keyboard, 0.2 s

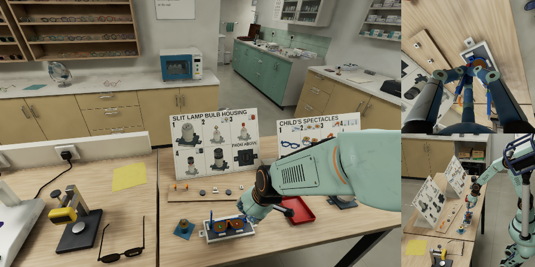R 161 573 369, -6 95 29, -78 13 -61, 0, tips 0 -10 147, 4 3 145, -7 5 146. Base. Camera 659, 0 56 83, 100 0 0

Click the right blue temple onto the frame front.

> f4 z5 thumb -1 0 0 index 0 1 0 middle 0 -1 0
